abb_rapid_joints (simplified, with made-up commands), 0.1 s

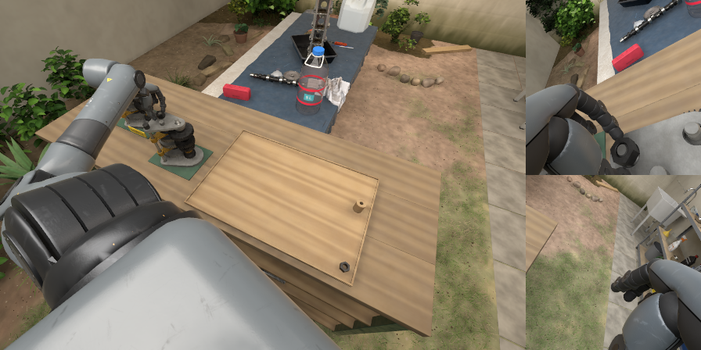R joints 5 136 -28 134 70 -17 63, 486 -381 332, 0 0 -100, 100 0 0, 96, tips 17 -13 122, 29 106 123, 6 107 125, -18 107 121. L joints -25 53 40 87 57 -61 1, 323 759 208, 0 -1 -100, -83 -55 1, 17, tips 15 -23 123, 26 -69 124, 6 -44 66, -13 -41 59. Torso joints 815. Base. Head 43 54. Camera 103 49 720, 43 40 -81, 68 -73 0
T_ROB_R: MoveAbsJ [4.6,135.6,-28.3,134.0,69.9,-16.8,62.6], v10, fine, tool0;
T_ROB_R: g_MoveTo 96.0;
T_ROB_R: Set_thumb [16.8,-12.7,121.9];
T_ROB_R: Set_index [29.1,106.0,123.5];
T_ROB_R: Set_middle [5.6,107.0,124.6];
T_ROB_R: Set_ring [-18.0,106.8,121.1];
T_ROB_L: MoveAbsJ [-25.2,53.1,39.5,87.0,56.6,-61.2,1.5], v10, fine, tool0;
T_ROB_L: g_MoveTo 16.7;
T_ROB_L: Set_thumb [14.7,-23.3,123.2];
T_ROB_L: Set_index [25.5,-69.2,124.5];
T_ROB_L: Set_middle [5.6,-43.7,65.7];
T_ROB_L: Set_ring [-13.3,-40.7,58.8];
Set_torso [814.6];
Set_base [0.0,0.0,0.0];
Set_head [43.1,53.9];

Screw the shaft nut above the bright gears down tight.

T_ROB_R: MoveAbsJ [4.6,135.2,-28.5,133.9,69.1,-17.0,63.0], v20, fine, tool0;
T_ROB_L: MoveAbsJ [-22.0,48.1,35.8,92.3,31.9,-67.4,34.7], v300, fine, tool0;
T_ROB_L: g_MoveTo 18.0;
T_ROB_L: Set_thumb [15.7,-22.3,123.2];
T_ROB_L: Set_index [25.4,-69.7,124.4];
T_ROB_L: Set_middle [5.6,-43.7,71.4];
T_ROB_L: Set_ring [-13.3,-40.3,63.9];
Set_torso [816.1];
